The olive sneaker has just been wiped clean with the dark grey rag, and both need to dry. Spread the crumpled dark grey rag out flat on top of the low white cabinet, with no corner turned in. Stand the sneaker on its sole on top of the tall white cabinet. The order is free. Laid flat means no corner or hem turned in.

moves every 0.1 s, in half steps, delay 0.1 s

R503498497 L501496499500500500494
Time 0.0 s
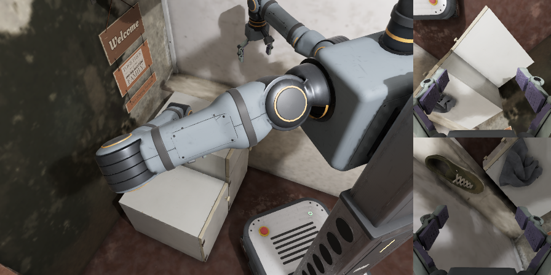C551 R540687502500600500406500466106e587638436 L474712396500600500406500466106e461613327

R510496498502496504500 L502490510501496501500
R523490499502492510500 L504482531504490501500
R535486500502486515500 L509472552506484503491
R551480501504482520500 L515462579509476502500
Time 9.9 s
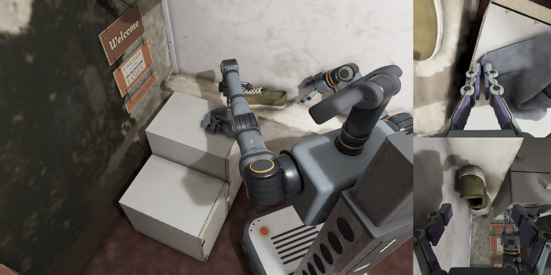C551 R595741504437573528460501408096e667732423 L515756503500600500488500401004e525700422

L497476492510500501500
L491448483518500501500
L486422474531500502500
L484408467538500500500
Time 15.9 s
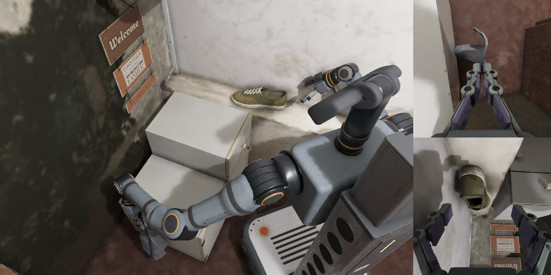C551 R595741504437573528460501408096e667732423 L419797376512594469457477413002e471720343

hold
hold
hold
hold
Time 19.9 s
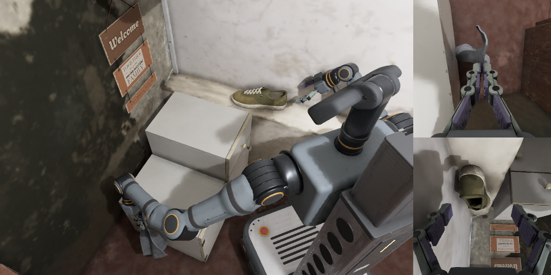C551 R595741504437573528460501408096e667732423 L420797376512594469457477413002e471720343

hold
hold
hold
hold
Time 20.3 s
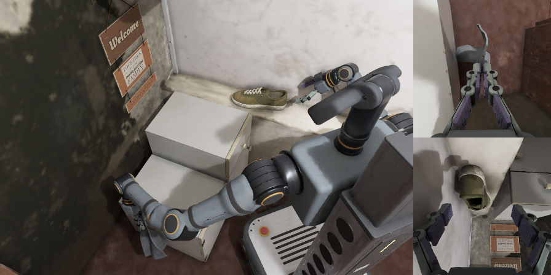C551 R595741504437573528460501408096e667732423 L420797376512594469457477413002e471720343

hold
hold
hold
hold
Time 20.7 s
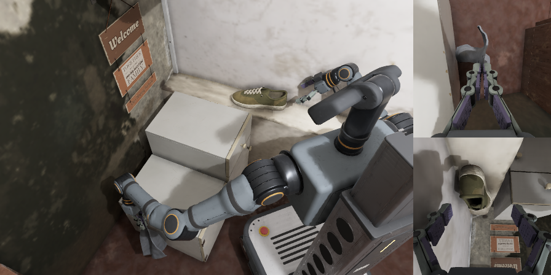C551 R595741504437573528460501408096e667732423 L420797376512594469457477413002e471720343

hold
hold
hold
hold
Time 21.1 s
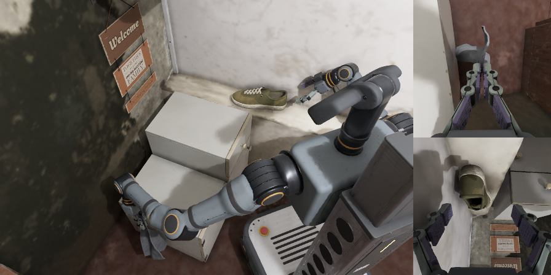C551 R595741504437573528460501408096e667732423 L420797376512594469457477413002e471720343

hold
hold
hold
hold
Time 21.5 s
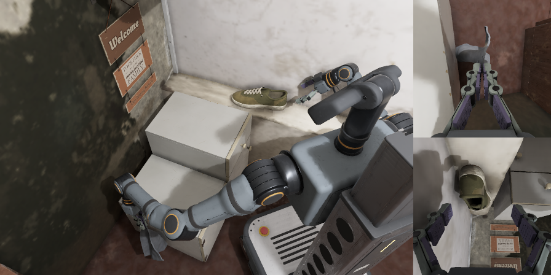C551 R595741504437573528460501408096e667732423 L420797376512594469457477413002e471720343

hold
hold
hold
L504500504507510501500
L507504510513518501500
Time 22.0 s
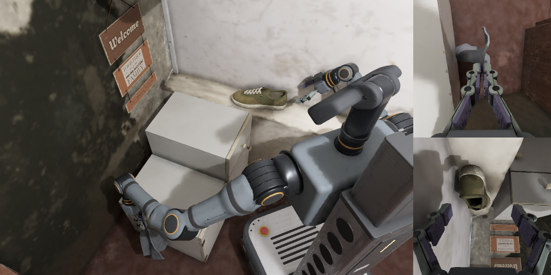C551 R595741504437573528460501408096e667732423 L420797376512594469457477413002e471720343

L512506516521528501500
L515506522525534499500
L518508528527538500500
L521508533528538502500
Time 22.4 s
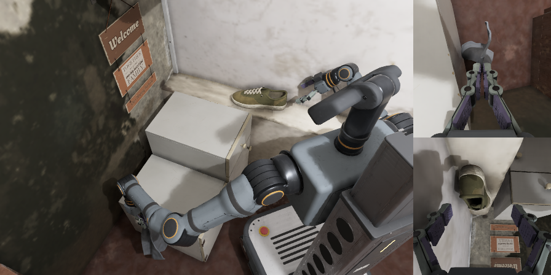C551 R595741504437573528461501408096e667732423 L421798378508597476446484418002e471718337

L527508547527530503500
L532504557526522505500
L537502569521512506500
L538500573517504505500
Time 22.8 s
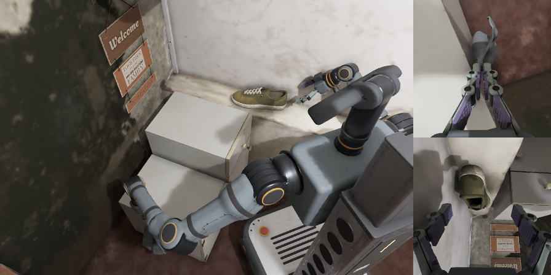C551 R595741504437573528460501408096e667732423 L425800386503599490431495427002e471715331

L539500579513498504500
L540500580510494501500
L542500582507490501500
L542498582506488500500
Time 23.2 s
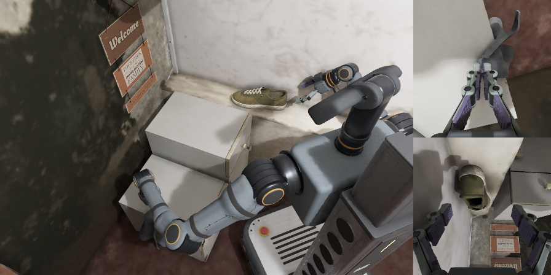C551 R595741504437573528460501408096e666732423 L431800398500600498431499428003e474720334

L542498582504488498500
L542498582504486498500
L542498582506486497500
L542498582507484495500
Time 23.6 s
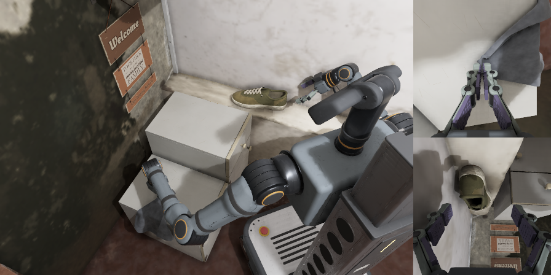C551 R595741504438573528460501408096e667732423 L438800412501600501436501423003e479728343

L542498582508484497500
L544498582510486495500
L549498580510488495500
L554496574511492494500
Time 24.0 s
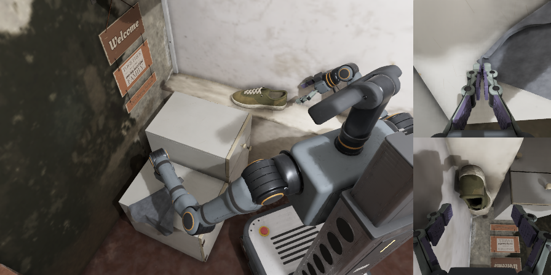C551 R595741504437573528460501408096e667732423 L444799425503600504443505418003e484734353

L568496559514502494500
L578498539517514494500
L588498513518528495500
L589500489517536496500
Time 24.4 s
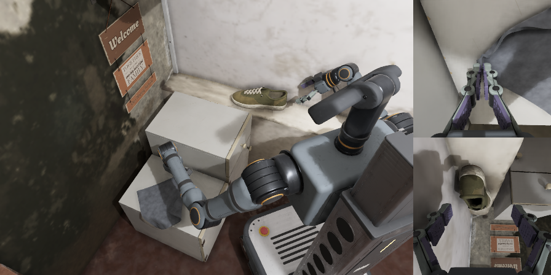C551 R595741504437573528460501408096e667732423 L455799436506599511444512418003e490737358

L582500475511540500500
L571498473507536501500
L547498481504526501500
hold
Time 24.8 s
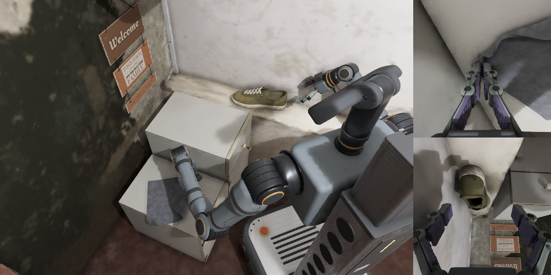C551 R595741504437573528461501408096e667732423 L468799434509598517428518433002e494740349

hold
hold
hold
hold
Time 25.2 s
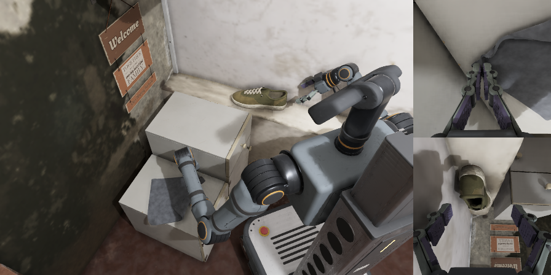C551 R595741504437573528460501408096e667732423 L471799433510598517424519437002e495741347

hold
hold
L499500499
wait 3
L518498492504508498500
L535498483508516500500
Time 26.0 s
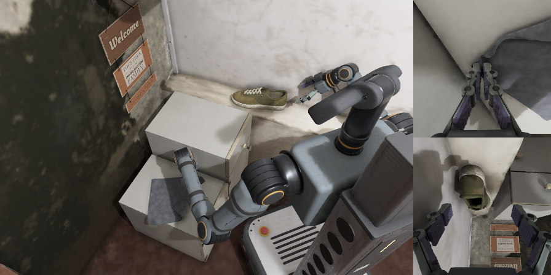C551 R595741504437573528460501408096e667732423 L471799433510598517424519437002e495741347

L553498475511524500500
L561496472513528501500
L565498470514530499500
L567498469514530499500
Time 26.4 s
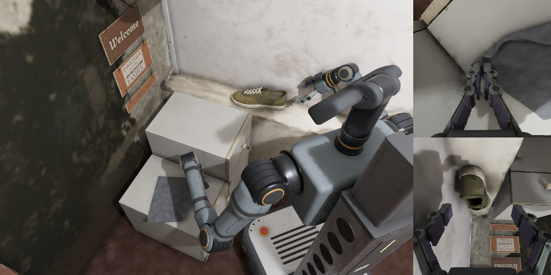C551 R595741504437573528461501408096e667732423 L479799429511597522417521449002e497741340

L561498469514528499500
L554498474514524499527
L535498483
L519498491506508500500
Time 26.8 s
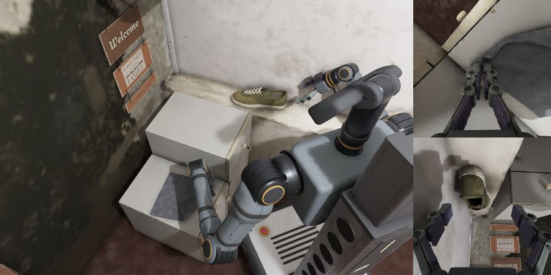C551 R595741504437573528461501408096e667732423 L489799425515595528410525464002e500740331

hold
hold
hold
L503498500501500499500
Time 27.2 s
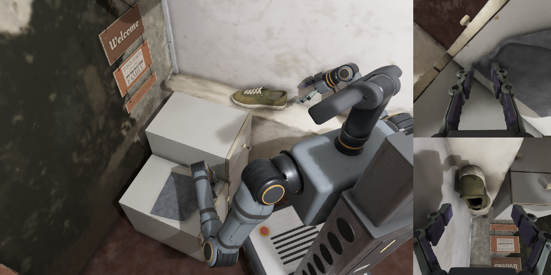C551 R595741504437573528460501408096e667732423 L491799424515595529409525466030e500739329

L519496506507500495500
L533488511511502494500
L526456505501504499500
L504424490489510509503
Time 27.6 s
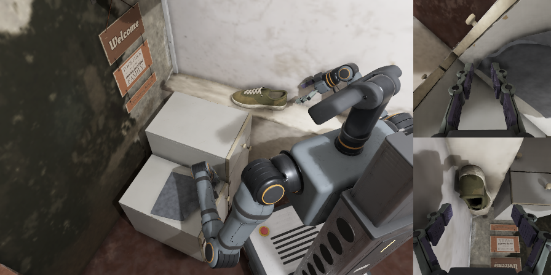C551 R595741504437573528460501408096e667732423 L494798425518593532410528467030e501740328

L465420473481520515500
L438436462481532518504
L419460455484540518500
L413474453487544518500
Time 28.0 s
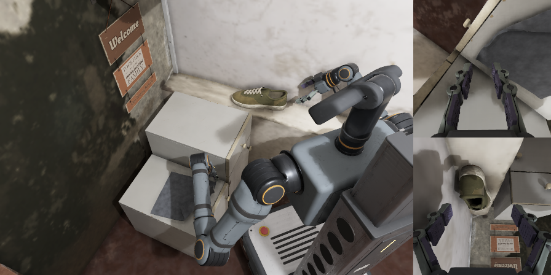C551 R595741504437573528461501408096e667732423 L489787421513597522405519477034e493735328

L412484451489546515500
L410490450489548512500
L409496449492548509503
L409502446492548509500
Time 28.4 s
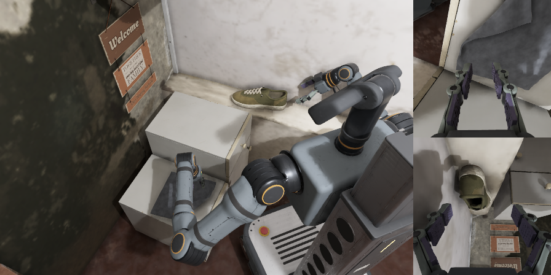C551 R595741504437573528461501408096e667732423 L474784413510599512401510502035e478721326

L408510443493548507500
L408512443495548506500
L416514447494544503500
L426512454496538502500
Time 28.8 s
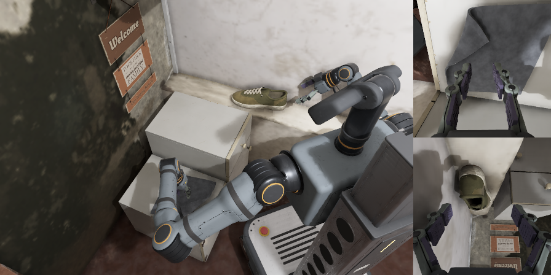C551 R595741504437573528460501408096e667732423 L459786404509599506405507529037e468706325

L451508468499526501500
hold
hold
L500498497499500501500
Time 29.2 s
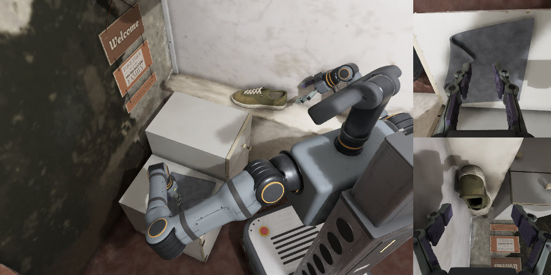C551 R595741504437573528460501408096e667732423 L451788399509600504410507543037e465699325

hold
hold
hold
L503504503500512503490
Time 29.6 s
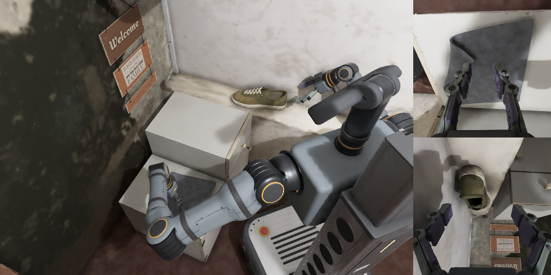C551 R595741504437573528460501408096e667732423 L451788399509600503410507542037e465699325

L502512507500522506477
L503520511499534510500
L503524514499540513472
L503528514499542513500
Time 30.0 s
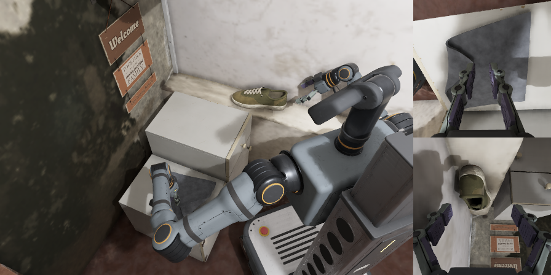C551 R595741504437573528460501408096e667732423 L451790400506600502416504554018e468706325

L503532514499540510489
L502536510499530507500
L504536504499520504500
L510532493
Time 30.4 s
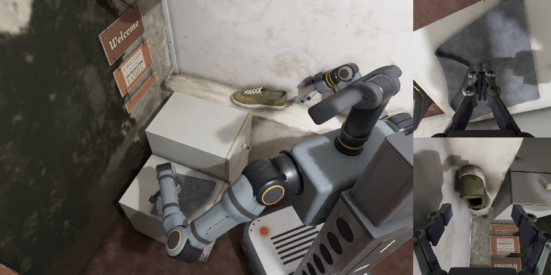C551 R595741504437573528460501408096e667732423 L451796402501600500429501570000e475718327

L518524484
L526514472500500503500
L534504463
L538496459499500504500
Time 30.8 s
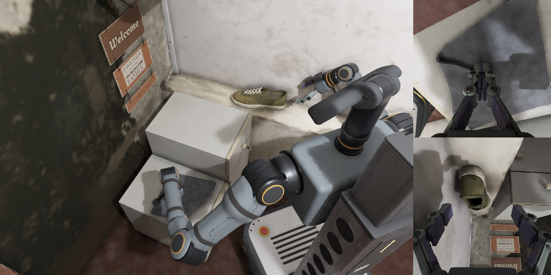C551 R595741504437573528460501408096e667732423 L454800400500600500431500572000e478721326

L542490457499500504500
L545484457498500509500
L546478456495500512500
L548478454494500516500
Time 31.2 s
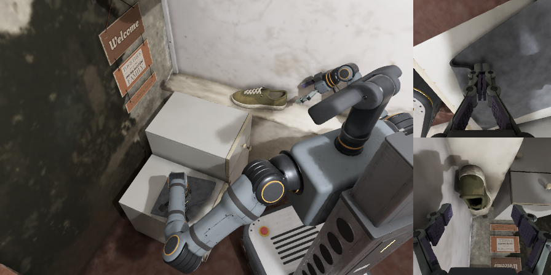C551 R595741504437573528461501408096e667732423 L461799393496600499431498572000e475712319

L549482453492500520500
L550488454491500524500
L550488454490500526500
L545470460487500532500
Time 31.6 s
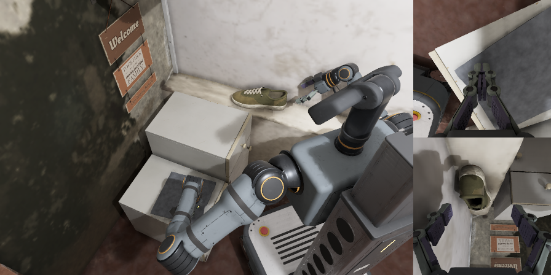C551 R595741504437573528461501408096e667732423 L469796385484598495432492572000e472705316

L538448467485500537500
L527432476482500540500
L519424479479498543500
L513428477478498545500
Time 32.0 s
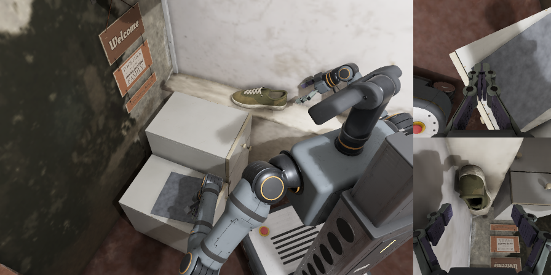C551 R595741504437573528461501408096e666732423 L476788380464592487434484574000e486717309

L514432470475496542500
L514436461469494539500
L514438456465494535500
L512440454464492530500
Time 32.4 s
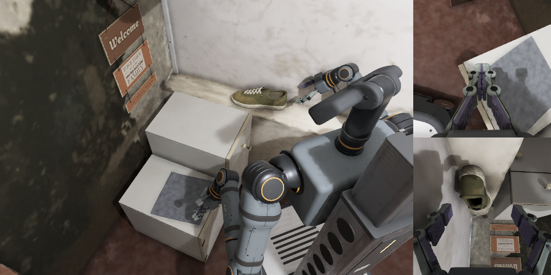C551 R595741504437573528460501408096e666732423 L478777376445579475437480575000e517735309

L512444457466492523500
L507460469475494515500
hold
hold
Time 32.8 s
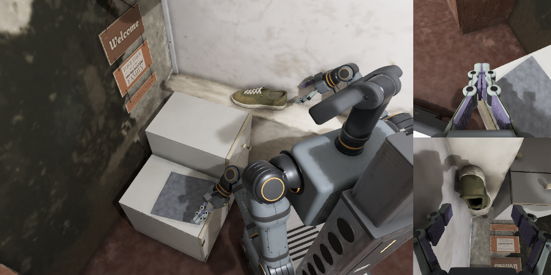C551 R595741504437573528460501408096e666732423 L480769370438567461436484575000e541740316

hold
hold
hold
R471502514503502503500
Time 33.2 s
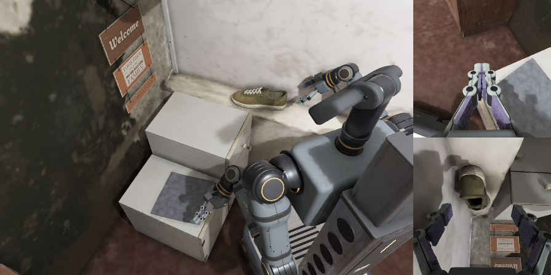C551 R595741504437573528460501408096e666732423 L480769369437565459436485575000e544740317

R440506529506504505500
R407512548509506508500
R390514554512508508500
R385516557512508508500
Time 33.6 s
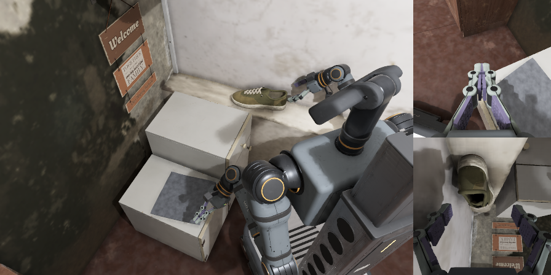C551 R585743509436570531459502409096e655737424 L480769369437565459436486575000e544740317

R386518556512508508500
R403526549510506507500
R421536539509504505500
R443544529506504503500
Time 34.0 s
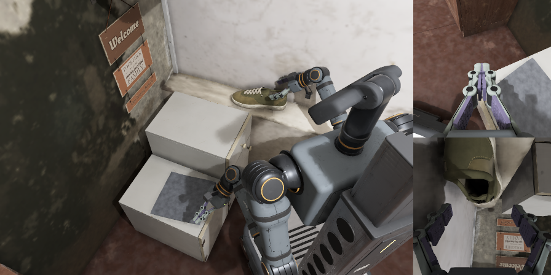C551 R569746518434566536456505410096e632740426 L480769369437565459436486575000e544740317

R458546522
R470546518
R474546517
R475546515
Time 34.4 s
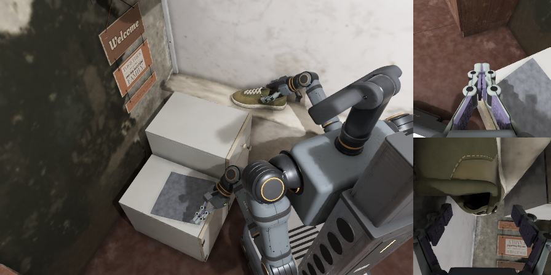C551 R560755522434564538454506411096e624739426 L480769369437565459436486575000e544740317

R477544514
R483530509
R493516505
hold
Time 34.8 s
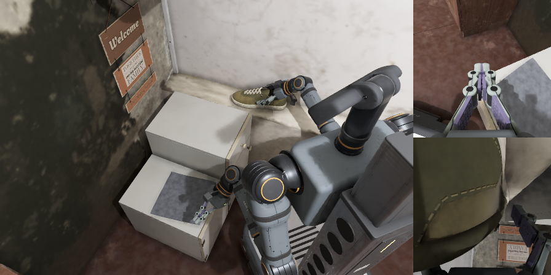C551 R556762524434564539454506411096e621738427 L480769369437565459436486575000e544740317

R501498499501500499460
R501498499500500500460
R500496500500500500460
R500498500500500500460
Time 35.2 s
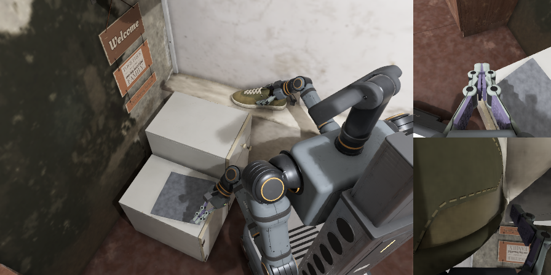C551 R556762525434564539454507411089e621738427 L480769369437565459436486575000e544740317

R499500499500500500460
R501500499500500500490
R501502499500500500490
R501502499500500500490
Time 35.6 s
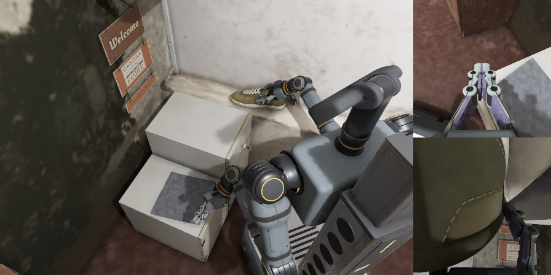C551 R556761525434564539454507411071e621738427 L480769369437565459436485575000e544740317

R501504499500500500490
R501506499500500500490
R501506499499500499490
R501508499499500499490
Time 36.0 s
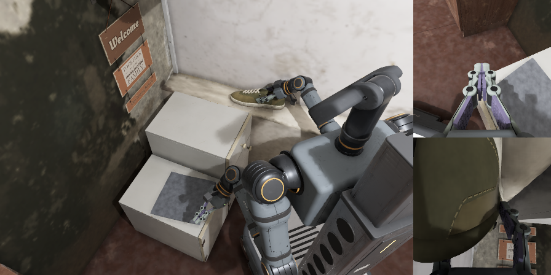C551 R556761525433563539454507411058e621738427 L480769369437565459436485575000e544740317

R501508499499500499490
R501508499499500499490
R501508499499500499490
R501508499499500499490
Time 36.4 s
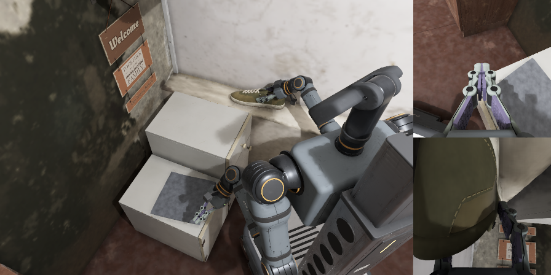C551 R556761525434563539454507411054e621738427 L480769369437565459436485575000e544740317

R500508500499500499490
R500508500499500499490
hold
hold
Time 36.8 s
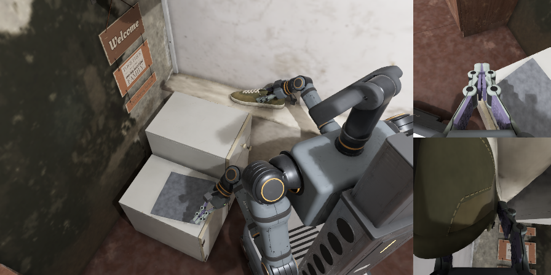C551 R556761525434564540454507411052e621738427 L480769369437565459436485575000e544740317

R497476494
R494442489497498500500
R492404485497496500500
R488380481501494501490
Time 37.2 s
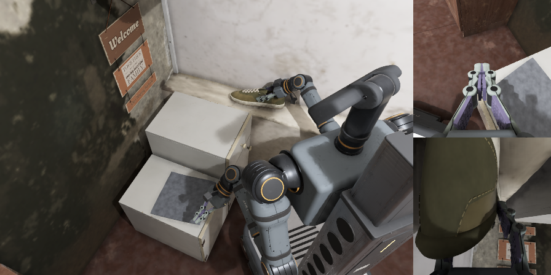C551 R556757524434565538455506411051e620738427 L480769370437565459436486575000e544740317

R475382471501486501500
R452396461501478501500
R426424448501468501500
R404456439503460503500
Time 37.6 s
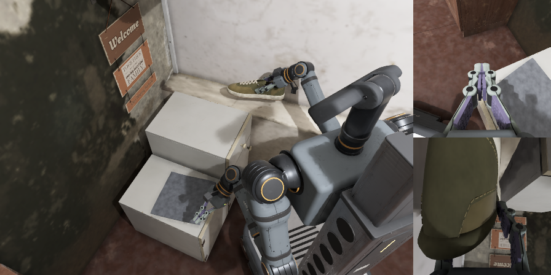C551 R551740519431565533462506408051e617735430 L480769369437565459436486575000e544740317

R391482435502454504500
R385494433502452504500
R385498433500452503500
R385500430500450503500
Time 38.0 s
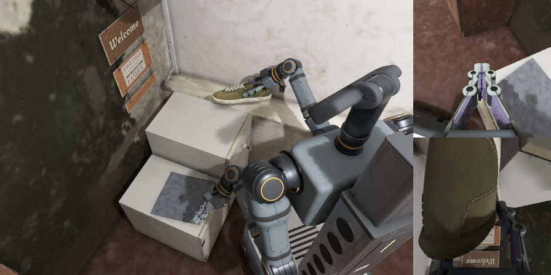C551 R533737508425564514487507401051e606731430 L480769369437565459436486575000e544740317

R387500431500450503500
R387500431500450503500
R387500431501452501500
R388500432501452501500
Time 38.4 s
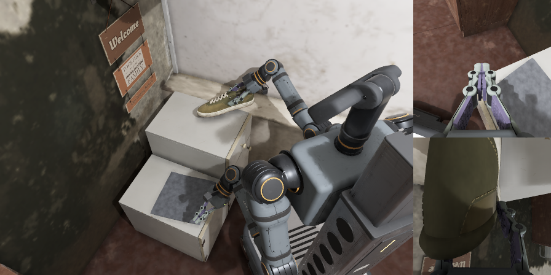C551 R514738497424564492516506401051e595724432 L480769369437565459436486575000e544740317

R393500434503456503500
R406500440500460503500
R436498457500472503500
hold
